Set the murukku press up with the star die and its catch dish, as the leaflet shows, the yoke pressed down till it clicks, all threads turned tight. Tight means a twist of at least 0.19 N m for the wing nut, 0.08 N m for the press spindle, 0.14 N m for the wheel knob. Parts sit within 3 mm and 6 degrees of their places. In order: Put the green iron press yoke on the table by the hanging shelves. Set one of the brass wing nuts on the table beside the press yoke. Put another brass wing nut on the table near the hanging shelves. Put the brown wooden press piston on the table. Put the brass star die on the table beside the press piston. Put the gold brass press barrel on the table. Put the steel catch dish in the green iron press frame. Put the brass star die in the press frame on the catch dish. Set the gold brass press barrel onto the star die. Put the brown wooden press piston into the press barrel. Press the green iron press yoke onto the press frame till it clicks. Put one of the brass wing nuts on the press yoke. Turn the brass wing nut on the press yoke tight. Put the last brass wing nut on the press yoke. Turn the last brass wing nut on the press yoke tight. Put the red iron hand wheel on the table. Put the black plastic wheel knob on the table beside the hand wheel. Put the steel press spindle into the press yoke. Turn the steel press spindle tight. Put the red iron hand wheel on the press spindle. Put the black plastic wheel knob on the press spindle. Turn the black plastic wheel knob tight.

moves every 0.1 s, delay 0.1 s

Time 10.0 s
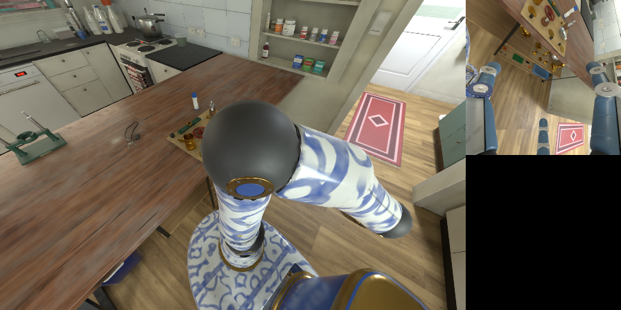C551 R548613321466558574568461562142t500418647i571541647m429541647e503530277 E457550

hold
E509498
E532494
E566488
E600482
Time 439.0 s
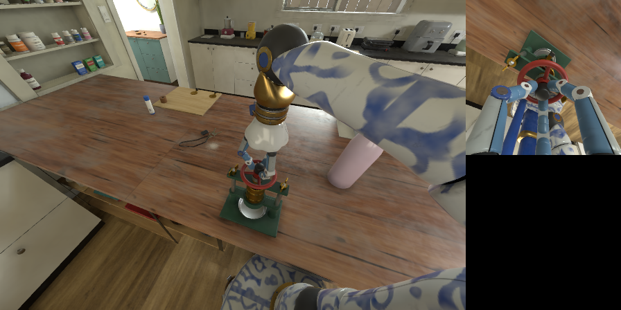C546 R517579316500600499595499469023t500480647i516507646m482510647e559533249 E520546

Rt500496500i503503500m496502500
R500499500500500500500i505505500
R500500500500496500500i505504500m499502500
R500500500500489500500t500499500
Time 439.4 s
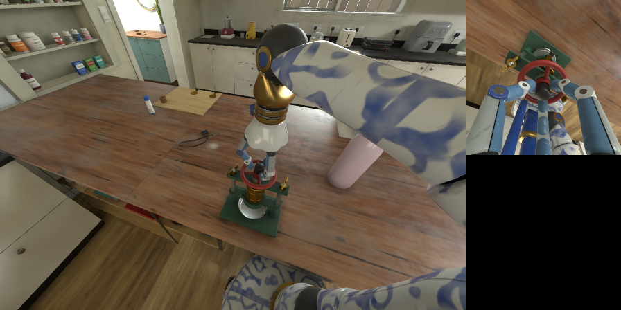C546 R517579316501600499595499469031t500477647i519511646m478511647e559533249 E520546

R500500500500474500500
R500499500500456500500
R500500500500444501500
R500500500500440501500e513504510
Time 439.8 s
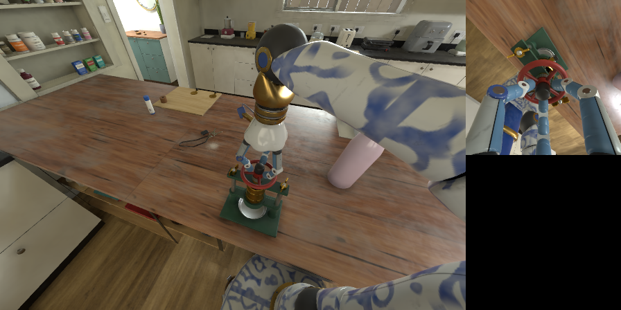C546 R517579316501600499597500526033t500476647i521512646m479512647e563533252 E520546

R500500500500440501500
R500499499500440500500
R500500499500440500500
R500500500500440501500
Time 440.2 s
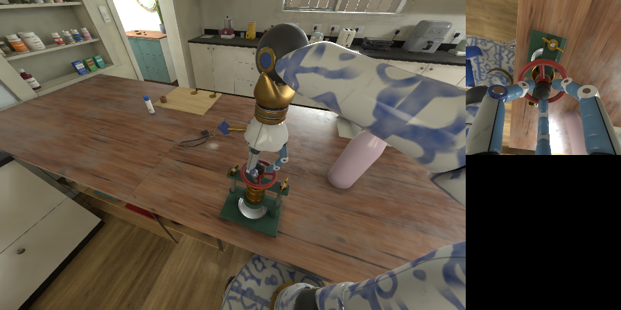C546 R517579316501600499551500586033t500476647i521512646m479512647e568535257 E520546

R500500499500440501500
R501500500500440501500
R501500500500440500500
R500500500500440500500e508510518
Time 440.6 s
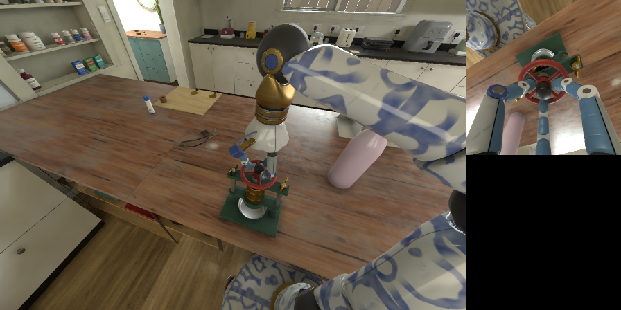C546 R517579316500600499466501594033t500476647i521512646m479512647e577541268 E520546

R500500500500441500500e501502503
R500499499500440500500e499499498
R500499500500440501500e499499499
R500500500500440501500e499499498
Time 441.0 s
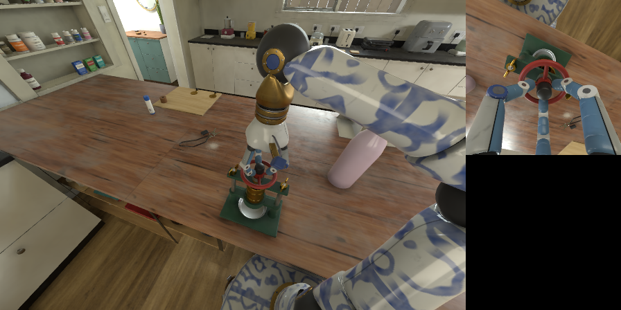C546 R517579316501600499407501536033t500476647i521512646m479512647e579544273 E520546

R500500499500440500500e499498498
R500500499501440500500e500500502
R500500500500440501500e501501502
R500500500500440501500e500501500
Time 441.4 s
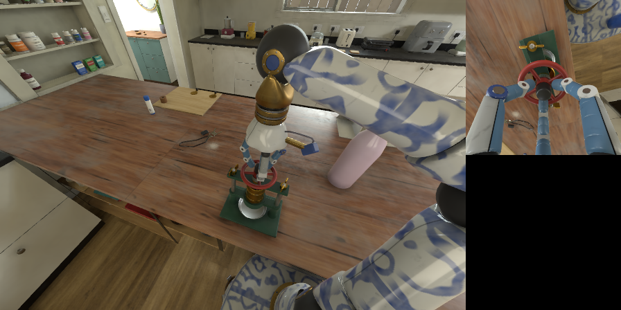C546 R517579316501600499413500451033t500476647i521512646m479512647e579544273 E520546

R500499500500440501500e499499499
R500499500501440501500m501499500e500499499
R500500500501449500500t500505500i496498500m505497500e499499498
R500500500501464500500e499499497
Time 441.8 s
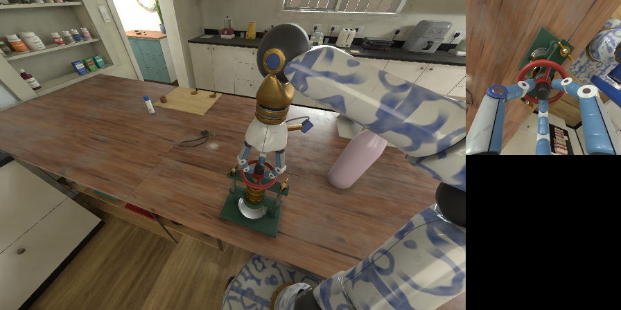C546 R517579316500600499480499402032t500476647i521512646m479512647e579544273 E520546

R500500500500481500500t500505500i496498500m505497499
R500500500500493500500t500505500i496497500m501499499
Rt500501500i496497500
R500500499500500500500t500499500i496497500
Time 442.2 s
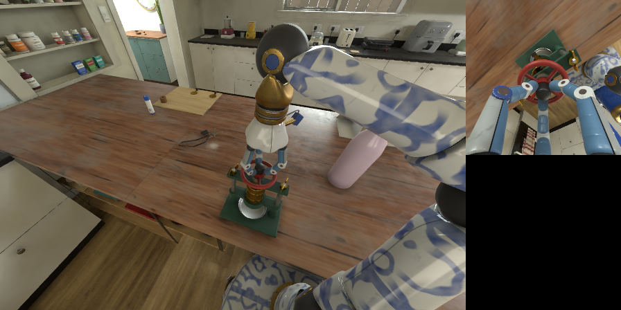C546 R517579316501600499505499400023t500482647i516510647m482510647e579544272 E520546

Rt500505498i496497498m507497498
R500500500t500512495i489494494m514493494
R500500500500503500500t500515493i486492491m517491491
R500499500500513500500t500513494m516491492
R500499499500526500500m515491492
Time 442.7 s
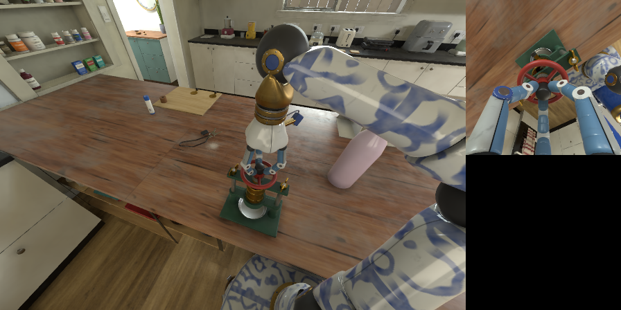C546 R517579316501600499503499400020t500483646i515509646m483509646e579544272 E520546

R501499499500541500500e486486474
R500499499500552500500
R500499499500558499500t500514494i484492491m516489491
R500499500500558499500t500516492i481491489m518488489
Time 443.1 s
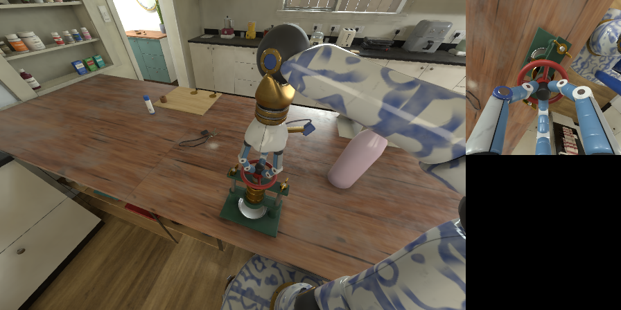C546 R517579316500600499451500413020t500483646i515508646m484509646e574539263 E520546

R500499499500558499500t500517491i480489487m520487487e479489478
R500499499500557500500
R499499499500557500500
R499499500500557500500i480489488m520488488e483495487
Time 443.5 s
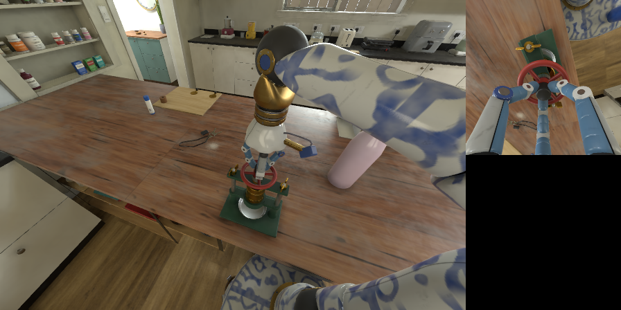C546 R517580316501600500403501478019t500483646i515508646m484509646e566534254 E520546

R499499500499557500500
R499499500499557500500e493499496
R499499500500558500500
R499499500500557500500e499500499
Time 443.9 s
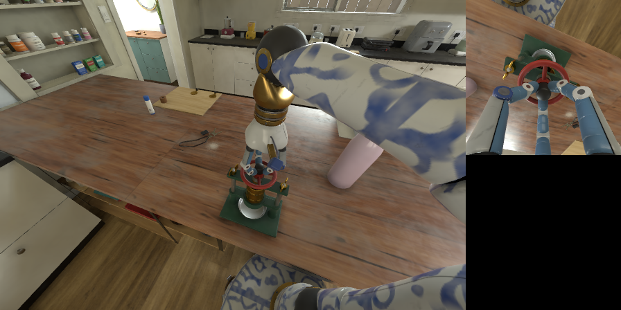C546 R517580316501600499418501558019t500483646i515508646m484508646e561533250 E520546

R499499500500558500500e500500501
R499499500500558500500e502500502
R499499500500557500500
R499499500500557500500e499500501
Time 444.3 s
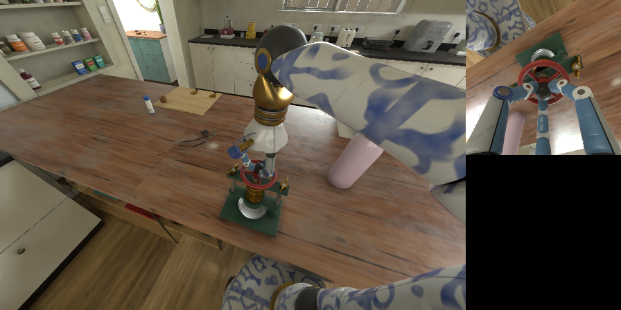C546 R517580316501600499488501599019t500483646i515508646m484508646e561533250 E520546

R499499500500558500500
R499499501500557500500e500500501
R499499501500557500500e502500503
R500499501500557500500
